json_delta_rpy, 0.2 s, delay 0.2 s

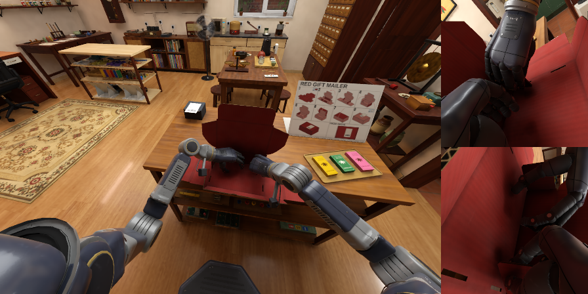R 528 -106 846, 58 -20 -79, 34 94 1, 0, tips 13 39 123, 21 51 126, 8 50 124, -12 49 121, -28 69 110. L 513 7 849, 11 -34 -93, -29 89 -36, 51, tips 12 -14 124, 21 -80 125, 4 -80 125, -12 -80 122, -27 -82 109. Base. Camera 107 12 1393, 70 10 -71, 14 -99 0

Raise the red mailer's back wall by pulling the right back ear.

{"left": {"grip": 0.66, "thumb": {"thumb_x": 2.5, "thumb_y": -3.4, "thumb_z": -0.1}}}
